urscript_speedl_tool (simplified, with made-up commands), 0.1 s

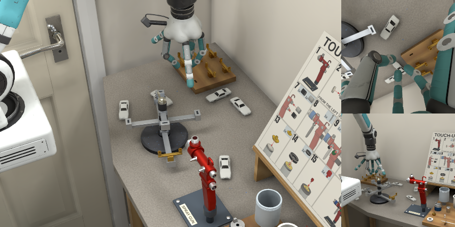R -3 910 1247, 0 100 -1, 91 0 42, 25, tips 0 -20 146, 113 -37 129, 12 17 147, -12 16 147, -113 -36 129. Base. Camera 1030, -3 66 75, 100 4 0

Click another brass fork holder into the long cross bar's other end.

speedl(in_tool([0.225, 0.100, 0.090, 0.00, 0.00, 0.00]), a=5)
rq_move(214)
set_thumb([0.000, 0.000, 0.000])
set_index([0.000, 0.000, 0.000])
set_middle([0.000, 0.000, 0.000])
set_ring([0.000, 0.000, 0.000])
set_little([0.000, 0.000, 0.000])
set_base([0.000, 0.000, 0.00])
